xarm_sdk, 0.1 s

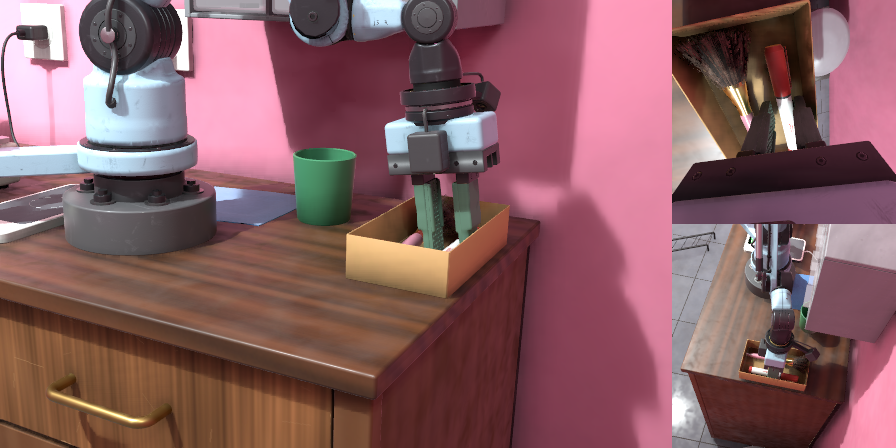R 174 281 801, 11 11 -99, 70 70 16, 25. Camera 854 -50 1042, -91 29 -29, 29 96 2
arm.set_servo_cartesian([173.8, 281.1, 800.8, 171.0, 0.0, 134.9])
arm.set_gripper_position(229)

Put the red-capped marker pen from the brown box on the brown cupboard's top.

arm.set_servo_cartesian([174.1, 281.0, 800.3, 171.0, 0.0, 134.9])
arm.set_gripper_position(3)
